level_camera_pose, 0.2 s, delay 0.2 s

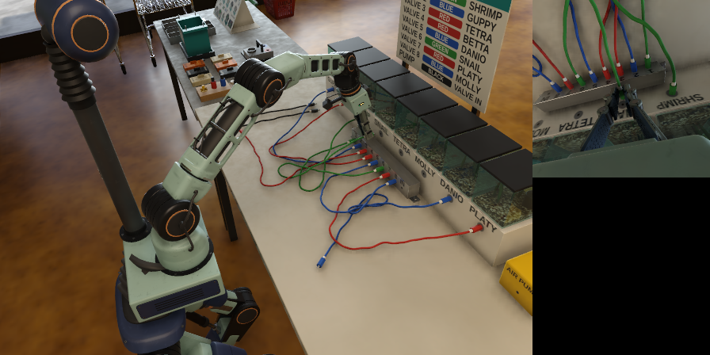R 244 826 1203, 31 94 11, -34 0 94, 13. Base. Camera 929, -7 63 77, 99 10 0
R561706551531594511466500594013 B500500500

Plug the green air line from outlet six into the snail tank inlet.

R562707551531594511466500594000
